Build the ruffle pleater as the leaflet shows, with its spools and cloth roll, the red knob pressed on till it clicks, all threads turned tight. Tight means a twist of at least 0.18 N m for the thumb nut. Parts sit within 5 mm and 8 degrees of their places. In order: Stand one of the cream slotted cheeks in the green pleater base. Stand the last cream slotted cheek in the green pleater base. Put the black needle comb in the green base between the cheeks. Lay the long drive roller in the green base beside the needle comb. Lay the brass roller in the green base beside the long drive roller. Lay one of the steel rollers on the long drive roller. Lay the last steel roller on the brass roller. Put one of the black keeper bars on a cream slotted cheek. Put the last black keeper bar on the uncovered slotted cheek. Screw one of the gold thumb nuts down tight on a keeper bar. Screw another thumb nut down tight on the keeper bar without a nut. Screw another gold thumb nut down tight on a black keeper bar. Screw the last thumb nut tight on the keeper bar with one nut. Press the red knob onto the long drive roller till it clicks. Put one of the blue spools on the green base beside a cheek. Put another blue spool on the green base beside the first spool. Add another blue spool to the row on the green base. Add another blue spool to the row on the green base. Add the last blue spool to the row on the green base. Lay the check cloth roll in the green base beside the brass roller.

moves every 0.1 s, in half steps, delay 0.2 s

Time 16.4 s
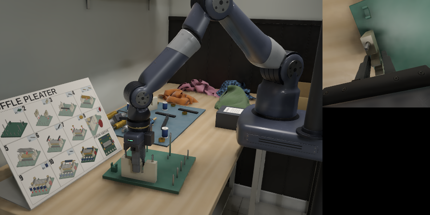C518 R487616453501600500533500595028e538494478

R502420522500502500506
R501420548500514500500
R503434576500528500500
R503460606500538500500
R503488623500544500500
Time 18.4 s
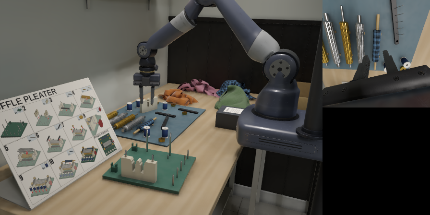C518 R487600573500600499599500483034e545487543

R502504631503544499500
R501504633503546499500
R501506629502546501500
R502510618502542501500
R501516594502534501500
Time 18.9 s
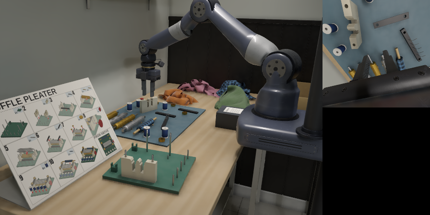C518 R487601610501600500582499442034e545504562

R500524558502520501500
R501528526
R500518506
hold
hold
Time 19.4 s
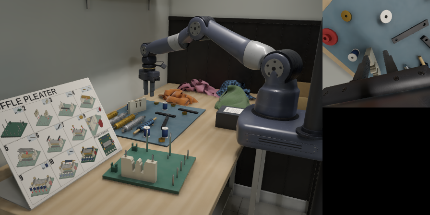C518 R487608624501600500571499430034e544518570

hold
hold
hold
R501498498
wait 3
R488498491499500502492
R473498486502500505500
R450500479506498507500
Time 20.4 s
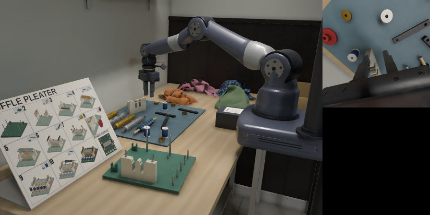C518 R486607624500600500571500430034e544518569

R437500474507496509500
R445500475505498508500
R465498485504500506500
R484498492
hold
